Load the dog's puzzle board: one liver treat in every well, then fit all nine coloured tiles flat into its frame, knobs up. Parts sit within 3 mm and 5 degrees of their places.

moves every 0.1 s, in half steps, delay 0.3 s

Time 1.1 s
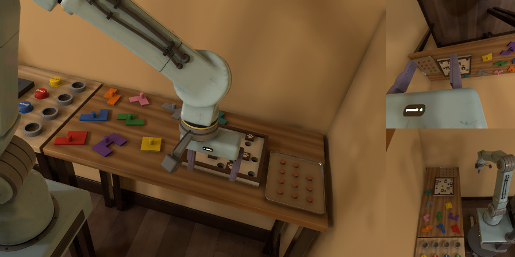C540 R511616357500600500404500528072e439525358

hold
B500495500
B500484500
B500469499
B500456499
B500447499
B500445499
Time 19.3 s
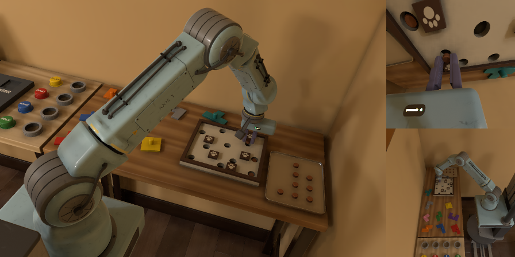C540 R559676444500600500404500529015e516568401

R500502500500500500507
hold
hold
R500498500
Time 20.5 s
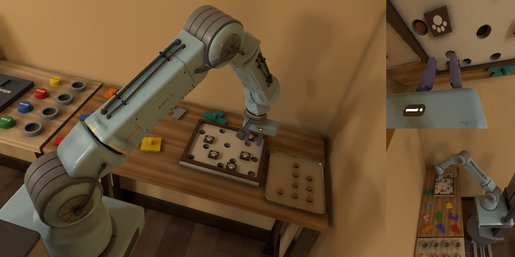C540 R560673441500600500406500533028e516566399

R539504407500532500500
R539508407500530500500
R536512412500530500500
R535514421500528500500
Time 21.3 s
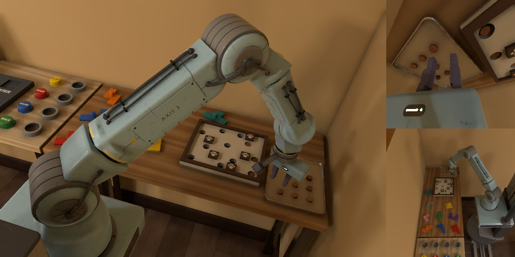C540 R576675403500600500429500571028e524563381

hold
hold
R501510498
R505522494
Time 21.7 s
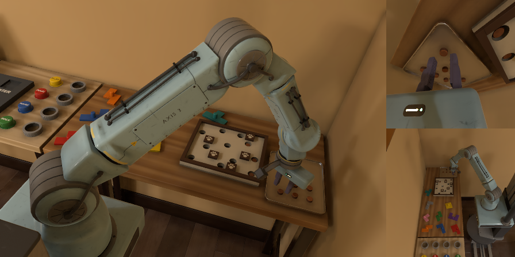C540 R577676400500600500432500573028e525563379

R505524494
R501518498
R498508501
hold
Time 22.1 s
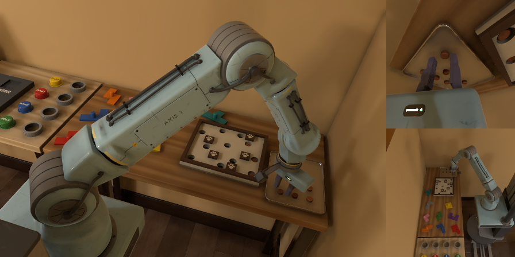C540 R577678399500600500432500573028e527565379

hold
R500500500500500500485
hold
hold
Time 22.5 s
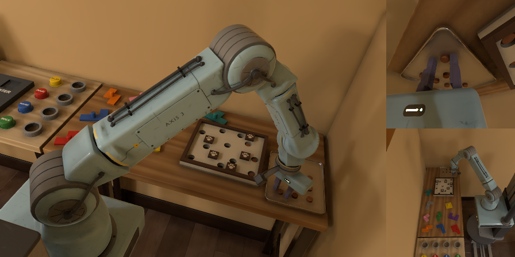C540 R577680399500600500432500573028e528566379

hold
R502500499500500500494
hold
R500500500
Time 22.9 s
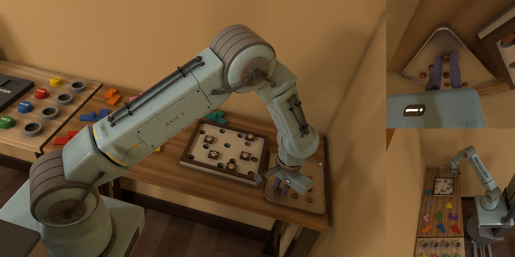C540 R577680399500600500432500573015e528566379

R498490501
R500480500
R500470500
R499464502
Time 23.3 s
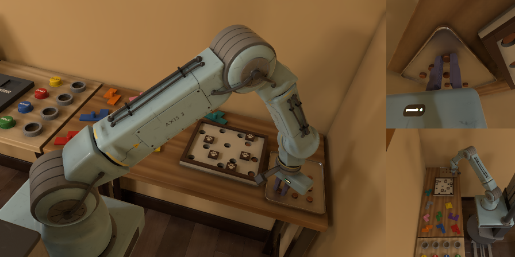C540 R578680399500600500432500573015e528566379

R493466512
R488474529
R477488555
R467496579
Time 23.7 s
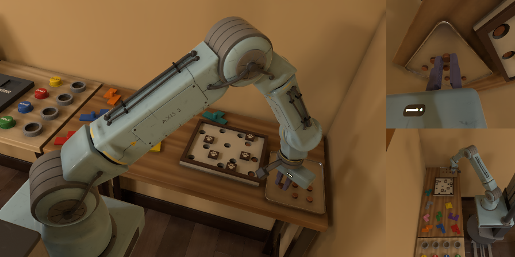C540 R577673399500600500432500574015e525563379

R462500591
R460500596
R460500596e477510549
R460500596
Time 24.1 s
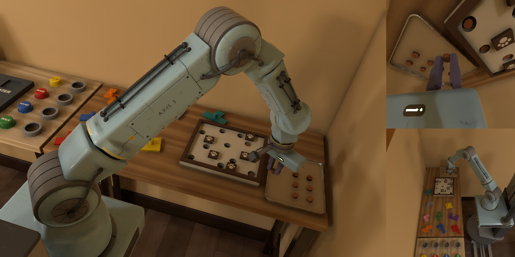C540 R572671413500600500432500574015e521561385

R460502596501500502500
R460504596
R460506591
R464508584
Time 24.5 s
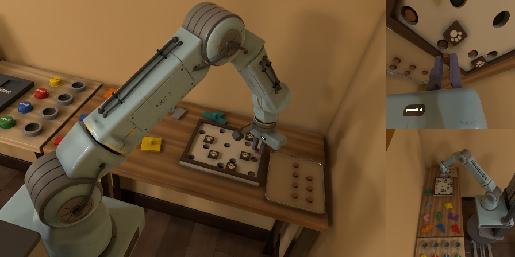C540 R564671431500600500432500574015e515563396

R475506562
R486506536
R494502514
hold
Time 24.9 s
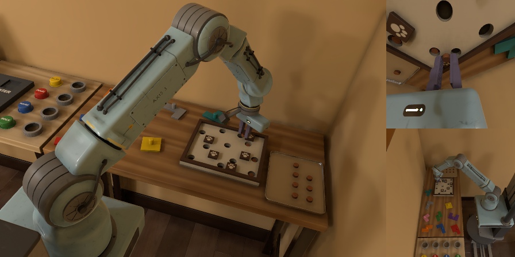C540 R555672452500600500432500573015e510568408

hold
R500500500
hold
R502506501
R502512501
R502512499
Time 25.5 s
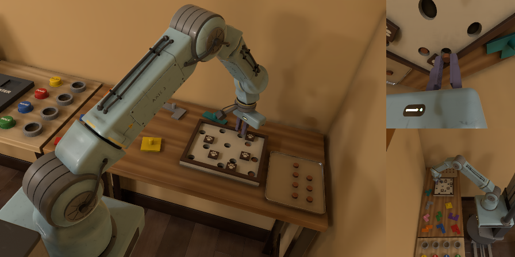C540 R554673455500600500432500573015e509569410

R499508498
hold
R500502500500500500510
R500502500500500500507
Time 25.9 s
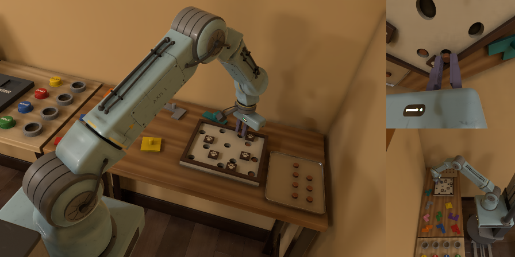C540 R554675456500600500432500573015e509571411

hold
R500500500
R500498500
R501492502
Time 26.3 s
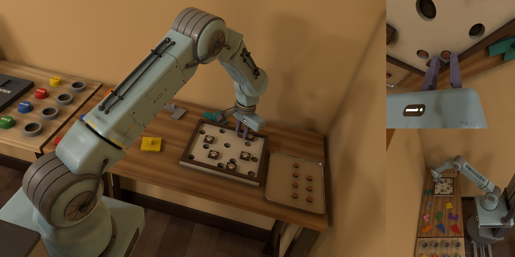C540 R554675455500600500432500573022e510571411

R501488502500500500506
R510484493
R526486482
R550492466
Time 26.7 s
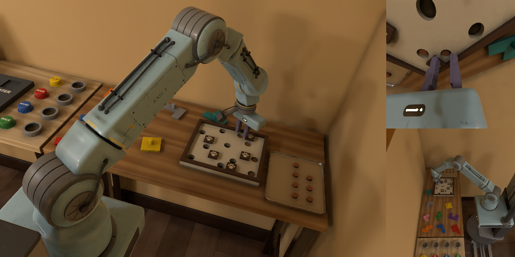C540 R554674456500600500432500573022e509571411

R569498452
R583500442
R587500441
R587504441
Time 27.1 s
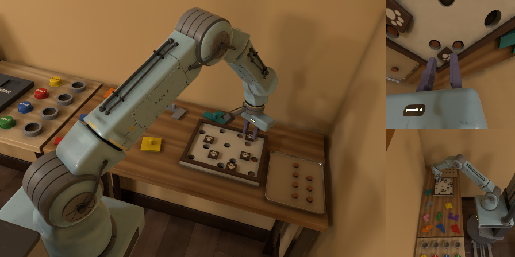C540 R560672452500600500432500573028e512570408

R587510441
R583512442
R576514448
R556514463
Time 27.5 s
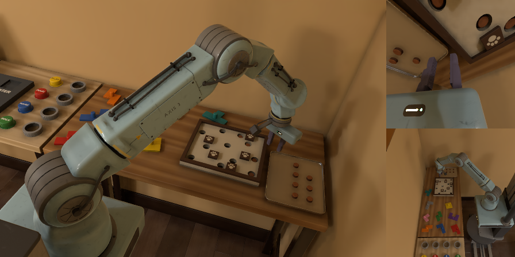C540 R580672437500600500432500573028e522575400

R535512477
R516504489
hold
hold
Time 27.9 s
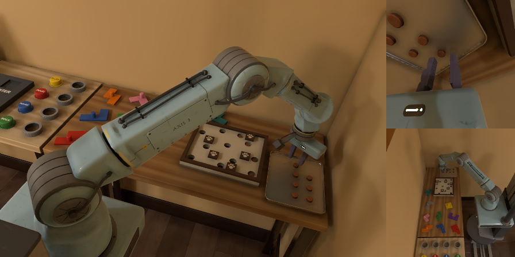C540 R594675428499600500432499573028e531583394

hold
R501512502
R501524502
R500524500
R500516500
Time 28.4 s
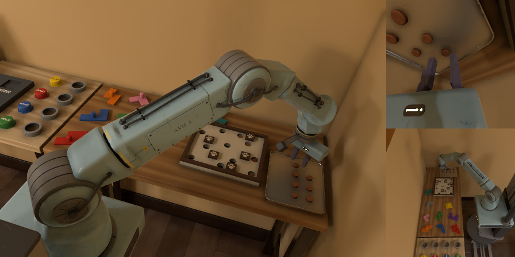C540 R595676427500600500432500573028e532585393

R500510500
hold
hold
R500500500500500500485
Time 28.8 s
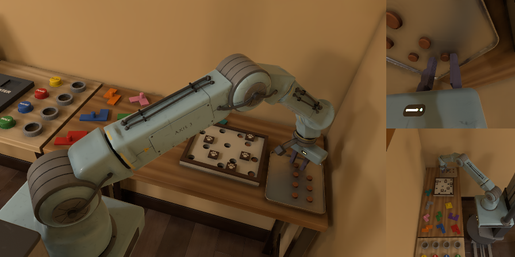C540 R596680427500600500432500573028e533587393

hold
hold
hold
R500500500500500500494
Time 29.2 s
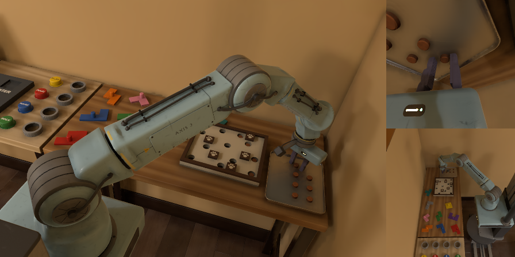C540 R596681427500600500432500573025e533588393

hold
R500498500
R500490500
R498478501
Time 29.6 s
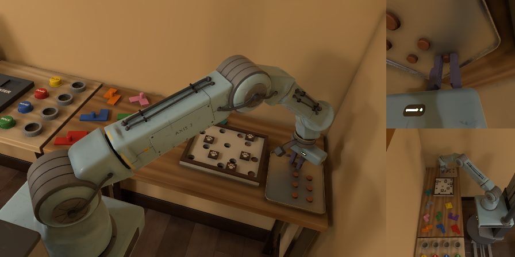C540 R596681427500600500432500573015e533588393

R485468498500496500500
R466464498500490500500
R437464498499482498500
R412474497499474498500
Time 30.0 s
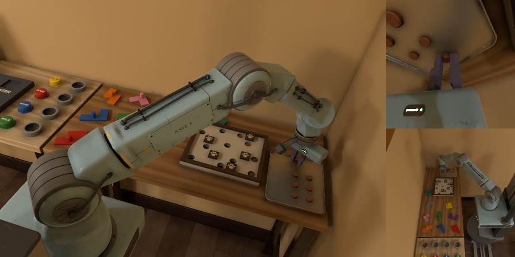C540 R596678427500600500432500573015e533586393

R396484495500470500500
R392494495501468502500
R390502495498468501500
R392504495498468501500
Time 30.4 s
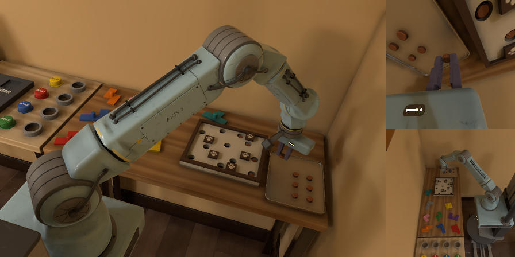C540 R580671426501600500422500562015e525572392

R396506494500470500500
R407506495500472500500
R430506498500480500500
R458504498500488500500
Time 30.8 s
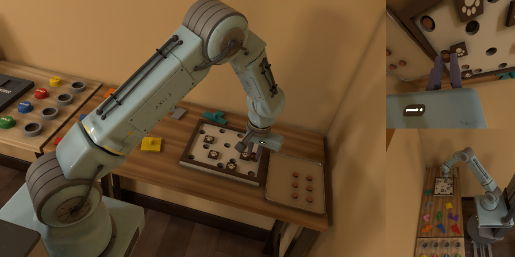C540 R560671425500600500410500544015e516559391

R482504497
hold
R500500500
hold
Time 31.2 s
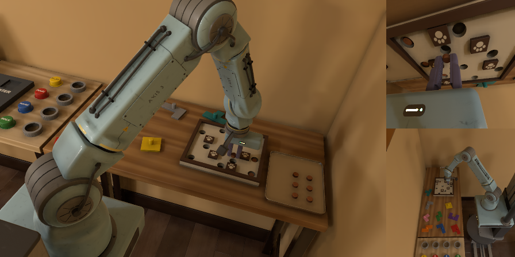C540 R544673424501600500404500529015e510554391

R500500500
R503510497
R505520494
R505520496
R502514499
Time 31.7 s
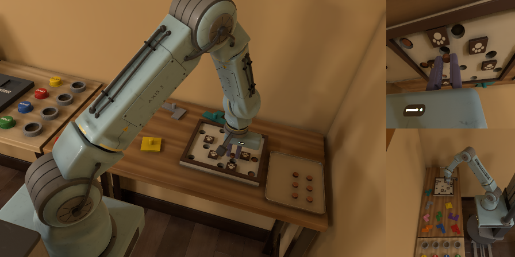C540 R544673424500600500404500530015e510554391

R500508500
R500504500500500500510
R500502500500498500507
hold
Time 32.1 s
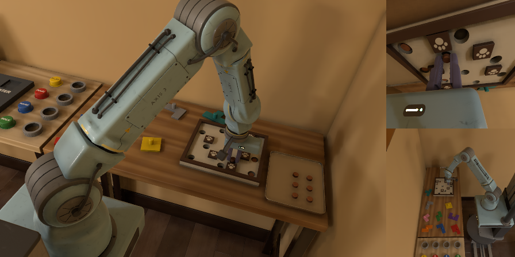C540 R545677424500600500405500530015e512556392

hold
hold
hold
R500498500
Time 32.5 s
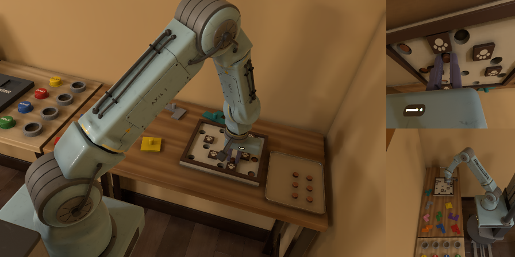C540 R545677424500600500404500529015e512557393

R498490501
R500482500500502500506
R512478498500506500500
R530478495500510500500
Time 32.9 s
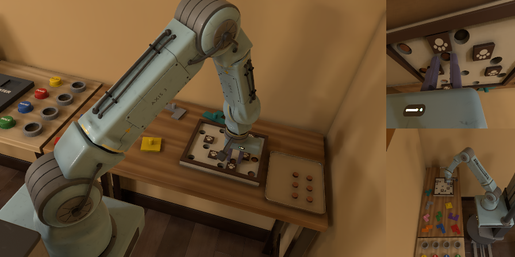C540 R545677424500600500404500529022e512557392

R556488492501518502500
R581496491501524502500
R597500488500530500500
R599500489500532500500
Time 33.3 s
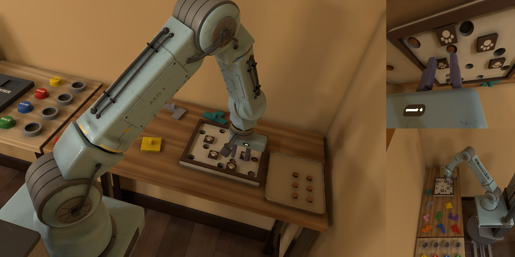C540 R549672423500600500406500534028e511555391

R601504489500532500500
R602510486500530500500
R597514488500530500500
R588514488500528500500
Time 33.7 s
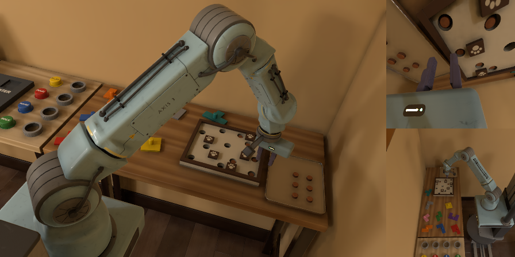C540 R569672420500600500416500554028e519561389

R564514491500520500500
R540510494500514500500
R518506499
hold
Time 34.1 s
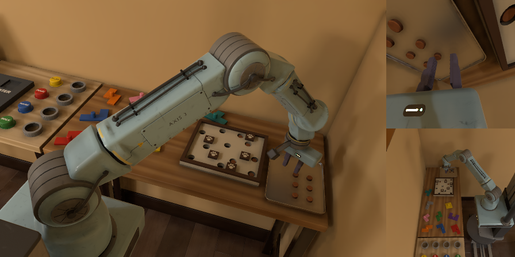C540 R589675418499600500429500571028e528574388

hold
hold
R501510498
R503522495
R503524495
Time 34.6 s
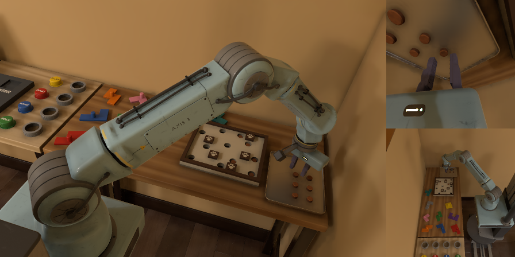C540 R593676417500600500432500574028e531578388

R502516499
R500508500
R500504500500500500485
hold
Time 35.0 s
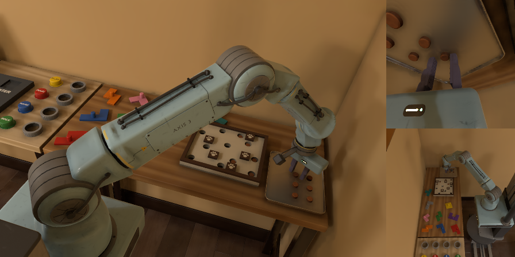C540 R593679417499600500432500573028e532581388

hold
hold
R500498500500500500494
R500490500
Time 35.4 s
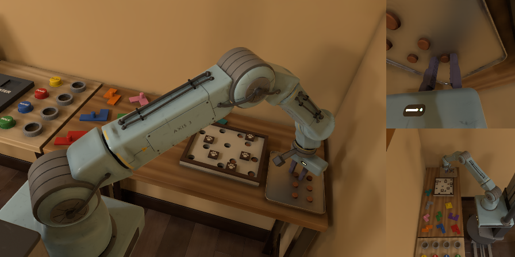C540 R593680417500600500432500573024e533581388

R500480500
R500470500
R496464501
R483466507
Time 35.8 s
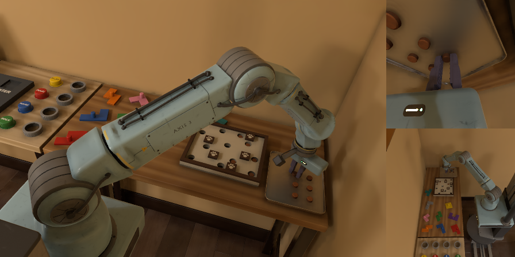C540 R593680417500600500432500573015e532581388

R467476516
R441486532
R413494545
R396498552
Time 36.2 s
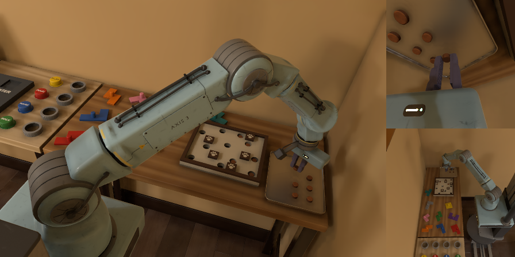C540 R592673417500600500432500574015e530576388

R395500552
R393502553
R393504553
R398506551
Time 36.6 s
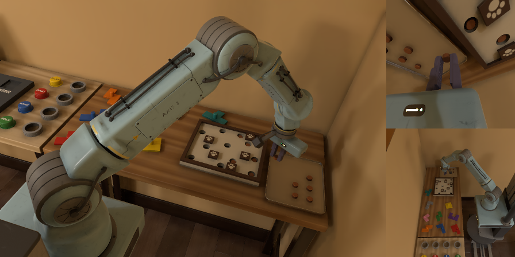C540 R578671424500600500432500574015e521567393

R407508546
R431506535
R458504521
R482502510
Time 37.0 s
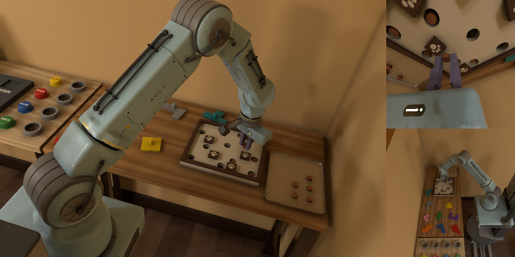C540 R552672437500600500432500574015e509560402

hold
hold
hold
R501512498
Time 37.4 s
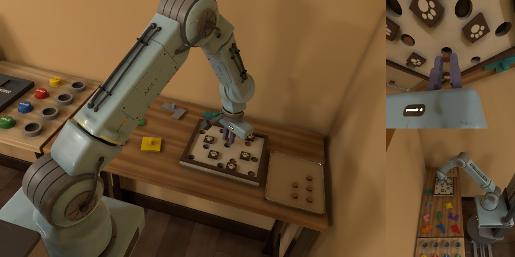C540 R542673443500600500432500574015e503559406

R501522498
R502522499
R500514500
R500508500
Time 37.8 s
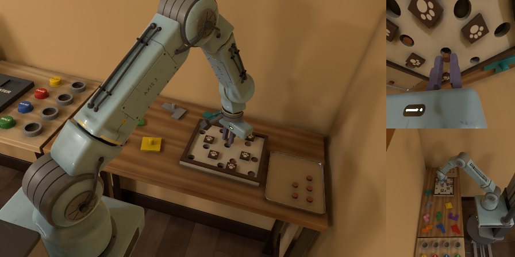C540 R542673443500600500432500574015e503559406

R500504500500500500510
R500500500500500500507
hold
R500500500
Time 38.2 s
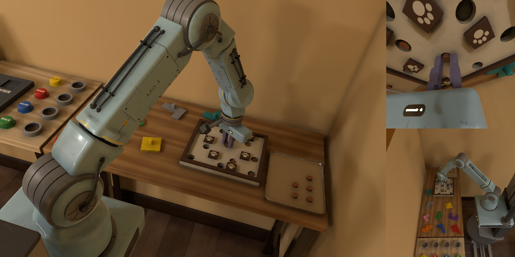C540 R542677442500600500432500574015e505562407

R500500500
R500490500
R500480500500500500506
R508476493
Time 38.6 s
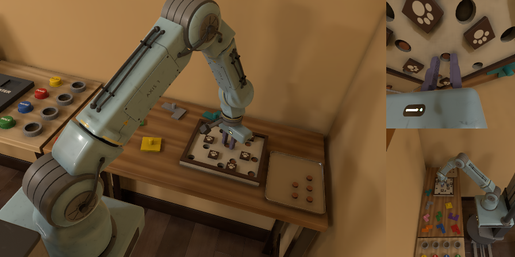C540 R542677442500600500432500574022e505562407

R524478482
R548486465
R567494453
R578500446
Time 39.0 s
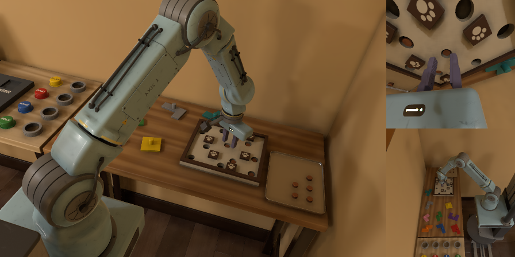C540 R543674442500600500432500574028e504560405

R580500441
R582500440499498498500
R582500440
R582506440500500500500
